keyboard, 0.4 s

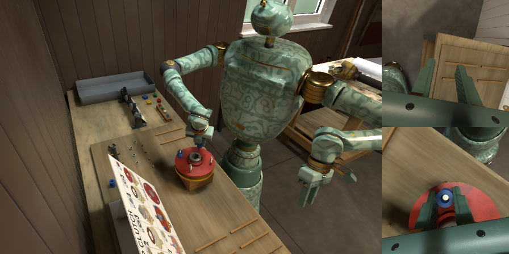R 75 664 751, 9 94 33, 97 0 -26, 23. L 405 612 427, -10 94 -33, -88 -24 -42, 32. Base. Camera 832, 3 61 79, 100 -5 0

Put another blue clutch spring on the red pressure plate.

R> f21 x12
